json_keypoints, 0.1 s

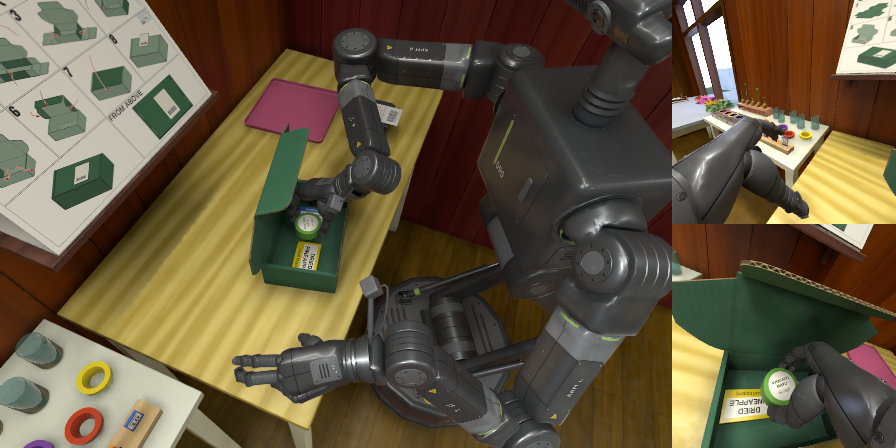R 454 -51 128, 18 16 -97, 76 -64 4, 51, tips 15 13 124, 24 79 126, 6 80 125, -10 43 56, -22 42 51. L 524 251 202, 54 -43 -72, -82 -44 -35, 96, tips 15 12 123, 24 -106 124, 6 -106 126, -10 -40 66, -21 -39 59. Base. Camera 469 470 852, -8 -58 -81, -100 9 4
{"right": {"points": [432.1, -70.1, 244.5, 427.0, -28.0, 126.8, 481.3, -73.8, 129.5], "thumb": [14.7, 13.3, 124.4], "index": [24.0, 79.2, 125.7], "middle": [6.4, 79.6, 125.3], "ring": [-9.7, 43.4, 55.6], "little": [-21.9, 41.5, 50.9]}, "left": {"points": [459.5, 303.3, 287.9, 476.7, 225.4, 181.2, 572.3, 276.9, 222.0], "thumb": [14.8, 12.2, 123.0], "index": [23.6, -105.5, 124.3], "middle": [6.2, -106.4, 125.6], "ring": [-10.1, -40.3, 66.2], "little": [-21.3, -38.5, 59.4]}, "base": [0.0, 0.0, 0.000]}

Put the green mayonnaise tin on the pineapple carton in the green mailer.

{"right": {"points": [438.8, -52.7, 211.1, 437.5, -15.5, 93.6, 481.9, -50.3, 95.6], "thumb": [15.9, 26.2, 123.3], "index": [22.8, 73.9, 125.1], "middle": [6.3, 73.3, 124.1], "ring": [-9.8, 42.8, 55.9], "little": [-21.4, 41.0, 51.3]}, "left": {"points": [459.4, 303.8, 287.3, 476.6, 225.8, 180.6, 572.2, 277.3, 221.4], "thumb": [14.8, 11.8, 123.1], "index": [23.7, -105.6, 124.2], "middle": [6.3, -106.5, 125.7], "ring": [-10.2, -40.6, 66.1], "little": [-21.4, -38.5, 59.8]}}
